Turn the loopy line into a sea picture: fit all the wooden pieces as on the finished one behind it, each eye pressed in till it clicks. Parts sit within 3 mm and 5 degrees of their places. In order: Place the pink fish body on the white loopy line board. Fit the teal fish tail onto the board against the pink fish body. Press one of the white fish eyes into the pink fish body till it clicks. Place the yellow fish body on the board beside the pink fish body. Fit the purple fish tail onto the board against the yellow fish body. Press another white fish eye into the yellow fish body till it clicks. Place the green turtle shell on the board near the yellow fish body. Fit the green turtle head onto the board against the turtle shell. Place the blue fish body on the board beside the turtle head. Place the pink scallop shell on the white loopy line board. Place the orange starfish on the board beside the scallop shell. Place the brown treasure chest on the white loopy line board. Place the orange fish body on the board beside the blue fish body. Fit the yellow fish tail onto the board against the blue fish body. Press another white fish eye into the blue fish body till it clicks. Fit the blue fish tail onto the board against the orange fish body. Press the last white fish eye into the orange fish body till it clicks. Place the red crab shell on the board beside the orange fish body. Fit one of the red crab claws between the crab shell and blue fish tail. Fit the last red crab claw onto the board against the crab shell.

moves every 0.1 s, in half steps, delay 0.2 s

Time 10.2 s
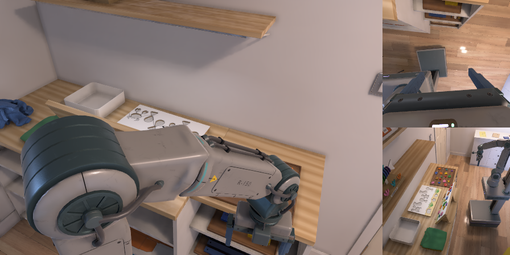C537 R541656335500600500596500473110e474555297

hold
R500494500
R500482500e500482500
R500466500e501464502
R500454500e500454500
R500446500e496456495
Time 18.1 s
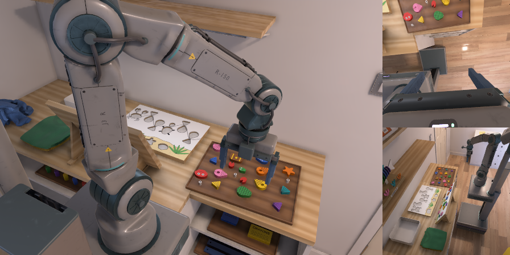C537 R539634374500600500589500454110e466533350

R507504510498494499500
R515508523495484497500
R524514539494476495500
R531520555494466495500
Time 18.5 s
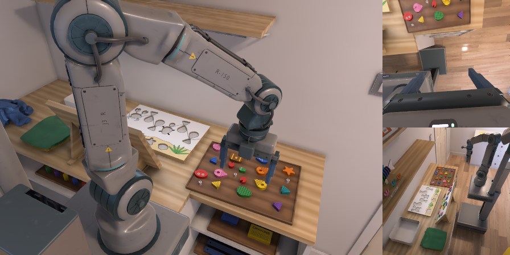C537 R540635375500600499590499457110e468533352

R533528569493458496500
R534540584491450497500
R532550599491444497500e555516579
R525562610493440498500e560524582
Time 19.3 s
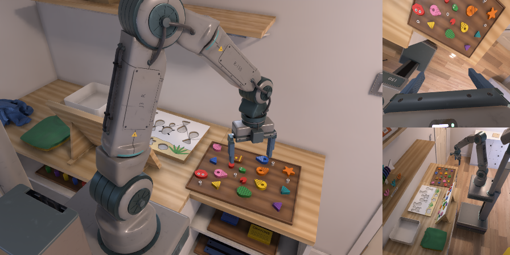C537 R551656414508599491594495534110e490541384

R470598614502440508500
R460594604504444507500
R456586589505450509500
R456576574507458508500e524548553
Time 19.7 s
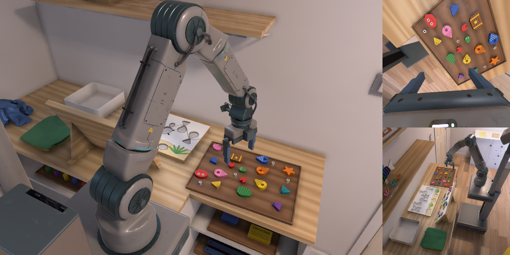C537 R545676438505600495570500571110e501552400

R462562560506468506500e517540543
R467546543506476505500e513530529
R479530527503486503500
R489514512502494501500
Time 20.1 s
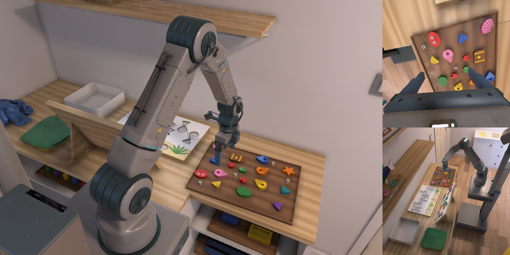C537 R537690451501600499550500587110e505561410

hold
hold
hold
hold
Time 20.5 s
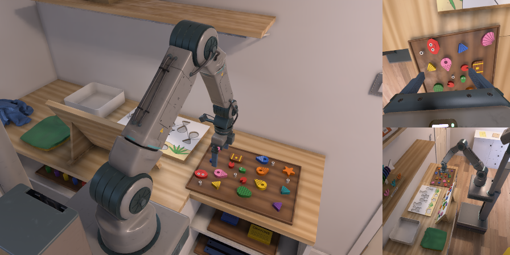C537 R535692453501600500547500588110e506562411

R500506500500500500460
R502516499500500500460
R502536499500502500460
R501554498500506500480
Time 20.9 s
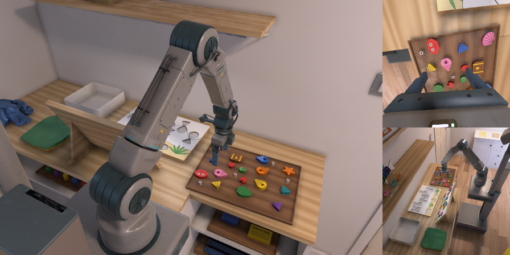C537 R536693453500600500547500588070e506563411

R501562498
R501560498500504500500
R502542499
R502522499
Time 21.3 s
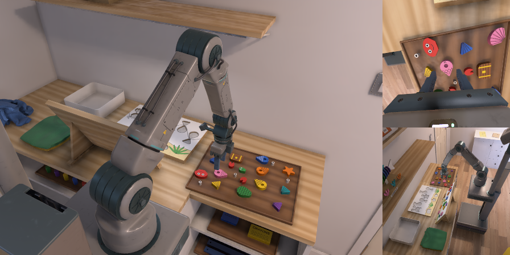C537 R536705452500600500550500586050e510570417

R500508500
hold
R500500500
hold
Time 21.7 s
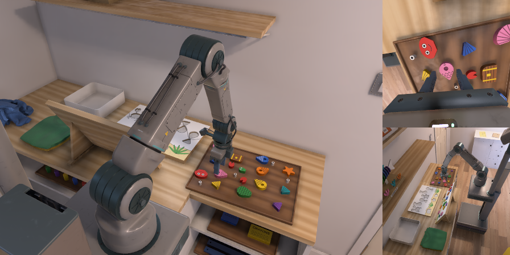C537 R536708452500600500551500586050e511573418

hold
R500510500
R500522500500502500500
R502528499
R502528499
R500520500
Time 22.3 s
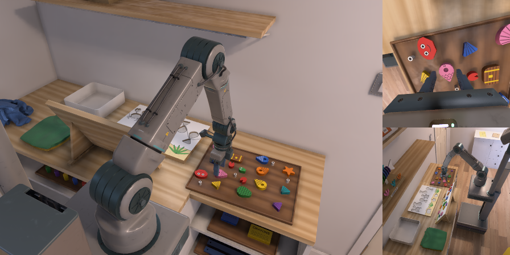C537 R536712452500600500551500586050e512575419

R500514500
R501506502
hold
hold
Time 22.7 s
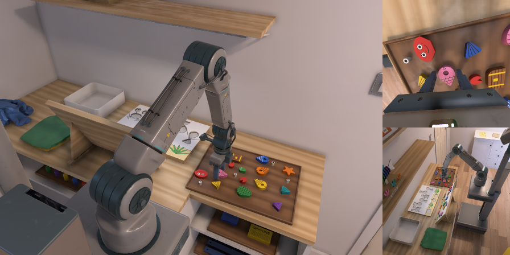C537 R536715452500600500551500586050e514578421

hold
R500500500500500500460
R500500500500500500460
R500500500500500500460
hold
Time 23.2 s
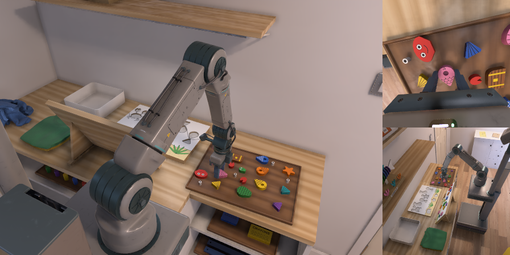C537 R536715452500600500551500586040e513578421

R500496500
R500490500
R499478502500502500500
R496464507500506500500
R489454524500520500500
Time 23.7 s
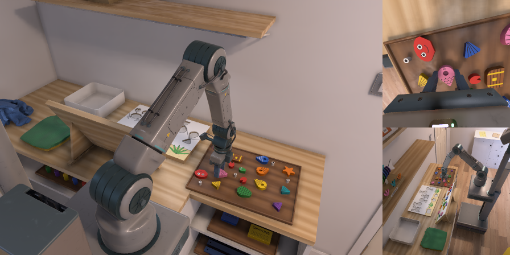C537 R536712453500600500552500585040e513576420

R480454546500538500500
R474466566500552500500
R469480578500560500500
R466492581500564500500
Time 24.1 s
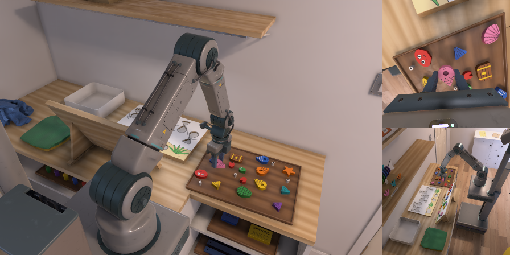C537 R533704461500600500571500570040e505572422

R466498581500566500500e440530550
R466500581502566499500e441534547
R465500584502566499500e444538544
R467500583502566499500e448542541
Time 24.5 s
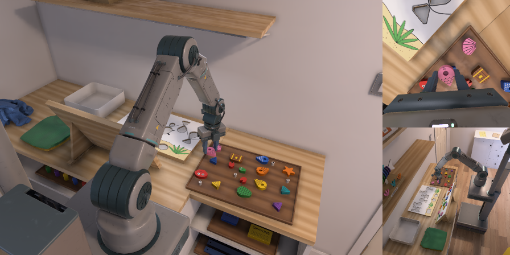C537 R526703478500600500596500529040e492578432

R466500581502566499500
R466500581502566501500
R466498581502566501500
R467500579500564500500
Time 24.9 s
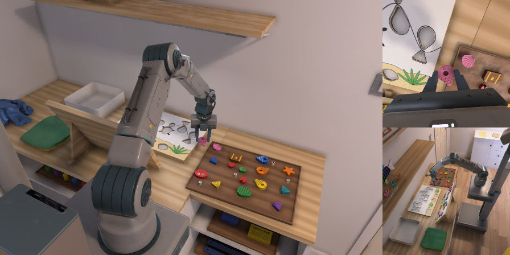C537 R518703498500600500597500475040e482588441

R470500572500560500500
R472500561500552500500
R481500548502540499500
R486500531502526499500
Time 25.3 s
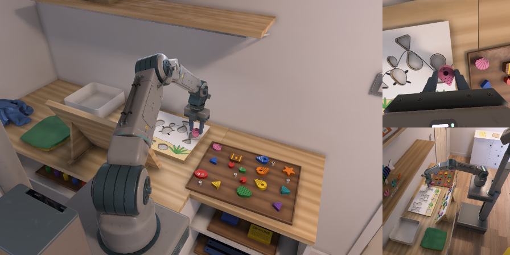C537 R512703513500600499578500438040e476599446

R493500517502514499500
R498498507500506500500
R501500502
hold
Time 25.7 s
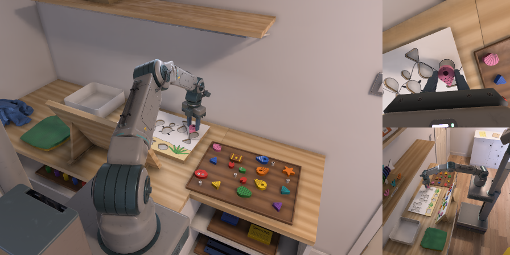C537 R511703516500600500572500431040e475603448

hold
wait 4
R502504499500502500500
R504512499
R504522499
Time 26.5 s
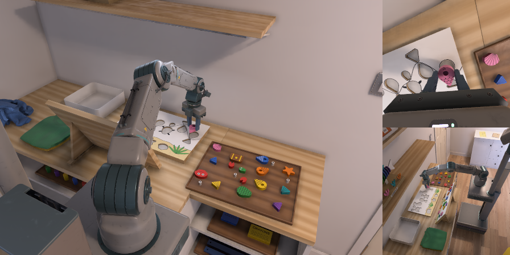C537 R511703516500600500572500431040e475604448

R504526499
R501526498
R501524498501502502500
R500518500
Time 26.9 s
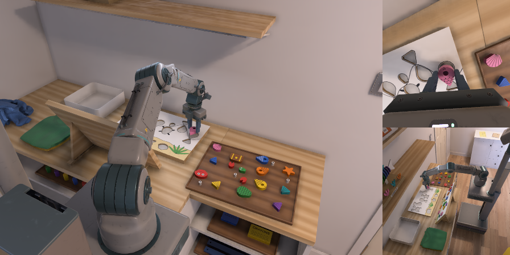C537 R512709516500600500571500430040e476607448

R501514502
R500510500
R501510498
hold
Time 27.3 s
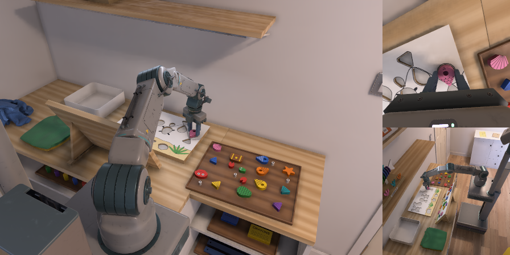C537 R512712516500600500571500429040e477609449

R500502500
hold
hold
R500502500500500500510
R500502500500500500508
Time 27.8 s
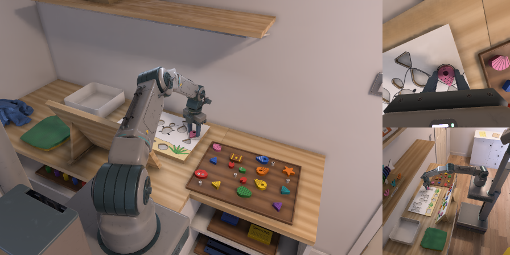C537 R512713516500600500571500429040e477609449

hold
hold
R500496500
R500492500
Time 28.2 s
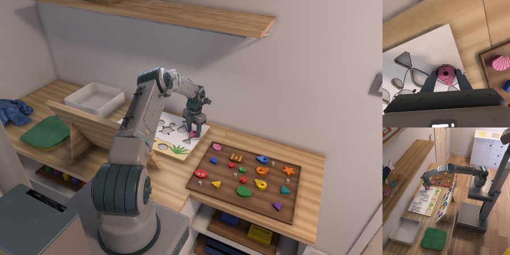C537 R512713516500600500571500429048e477610449

R505484496500496500500
R513476488500490500500
R531474472500478500500
R555478448500460500500e523454485
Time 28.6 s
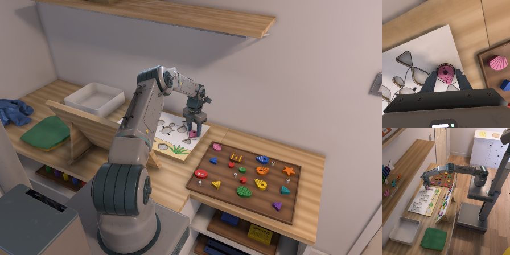C537 R514709514500600500574500433048e477607448

R575488429500446500500e540452480
R588496419499438498500e564450470
R591500414499432498500e573454465
R592498411498432501500e574462463
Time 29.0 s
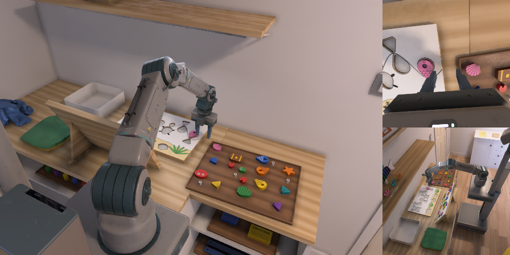C537 R529707499500600500595500468048e486596444

R590498412498432501500
R591500414498432501500
R590502412498432501500
R590500412500432500500
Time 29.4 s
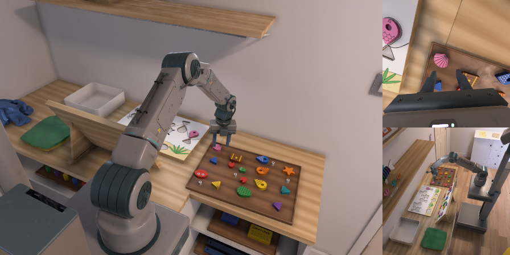C537 R548707480500600500598500517048e502589435

R590500412500432500500
R591500414500432500500
R589500415498432501500
R588500413498432501500
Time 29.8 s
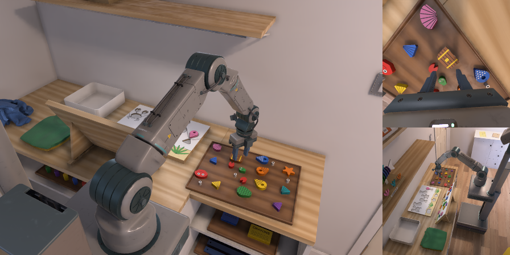C537 R567707462500600500578500563048e519586422

R588500413500432500500e564504435
R588500413500432500500
R586502418500434500500
R579502424500440500500
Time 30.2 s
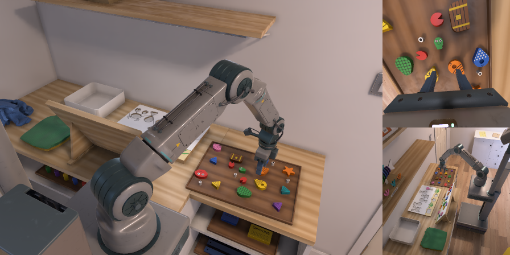C537 R586707444500600500538500592048e534587408

R564504437500450500500
R548506452499462498500
R531506470499476498500
R516502485500488500500
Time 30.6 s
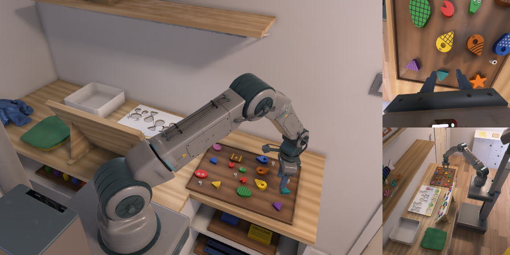C537 R598708432500600500508500600048e543591396

R506502494
R502502499500498500500
hold
hold
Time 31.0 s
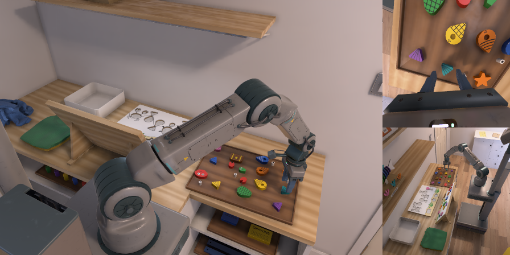C537 R600708430500600500502500600048e544592394

hold
hold
R499510504500496500493
R500522506500492500500
R499528504
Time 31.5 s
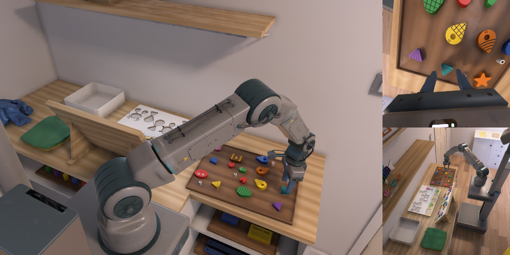C537 R600710431500600500500500600041e545593394

R499526502500496500500
R498520501
R501514502
hold
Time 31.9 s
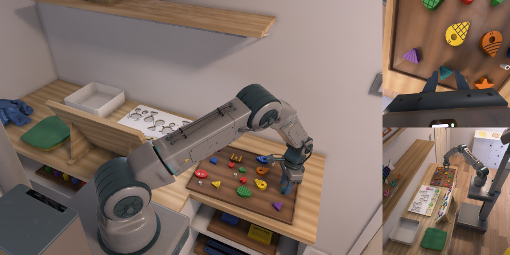C537 R600715431500600500497500600041e546597395

hold
hold
R500500500500500500460
hold
hold
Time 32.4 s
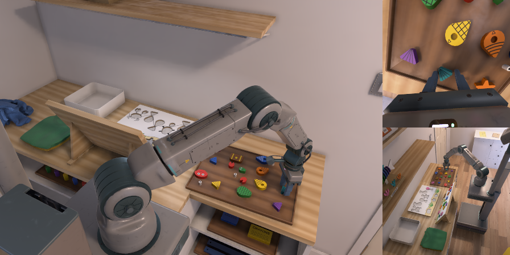C537 R600715431500600500497500600039e546598395

hold
R500498500
R500492500
R496480501500502500500
R493464504500506500500
